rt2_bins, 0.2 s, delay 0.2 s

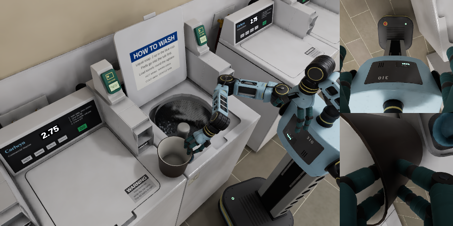R 564 -188 1031, 55 -2 -83, -83 3 -55, 1, tips 18 -12 130, 19 5 130, -19 6 130, -19 -10 130. L 285 -9 1399, 0 0 -100, 0 -100 0, 112, tips 19 66 131, 19 -66 131, -19 -66 131, -19 66 131. Camera 965 400 2127, -28 -58 -77, -93 35 7

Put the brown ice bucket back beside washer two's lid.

0 159 131 128 128 128 128 255 128 128 128 128 128 128 128 128 128 128 128 128 128 128 128 128 128 128 0 128 128 128 128 128 128 128 128 128 128 128 128
